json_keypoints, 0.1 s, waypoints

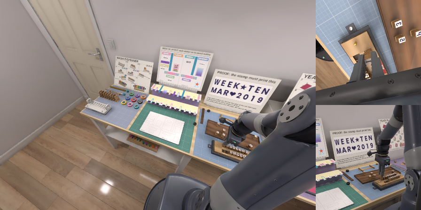R 417 -105 77, 1 1 -100, 98 -19 1, 14. Base. Camera 16 181 686, 65 24 -72, 35 -94 0
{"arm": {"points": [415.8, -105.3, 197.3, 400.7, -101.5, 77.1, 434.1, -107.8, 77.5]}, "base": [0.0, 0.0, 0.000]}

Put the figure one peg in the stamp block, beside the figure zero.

{"arm": {"points": [381.8, -121.7, 190.8, 372.1, -120.9, 70.8, 392.2, -121.6, 70.8]}, "base": [-0.1, 0.2, 0.000]}
